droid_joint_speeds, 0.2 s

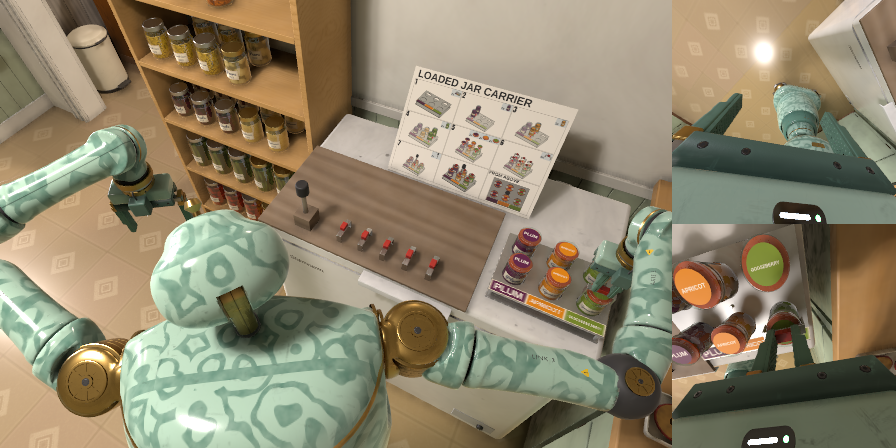R joints 109 115 -89 86 -136 122 -36, 217 -701 116, 0 0 -100, -58 -82 0, 21. L joints 128 51 -93 115 156 -122 108, 419 218 249, 0 0 -100, 0 -100 0, 110. Torso joints 272. Base. Camera -171 -121 968, 60 -3 -80, -10 -99 -4

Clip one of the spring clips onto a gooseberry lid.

[0.01, -0.01, -0.01, -0.01, 0.00, -0.01, 0.00, 0.69, 0.00, 0.00, 0.00, 0.00, 0.00, 0.00, 0.00, 0.00, 0.000, 0.000, 0.000, 0.00]
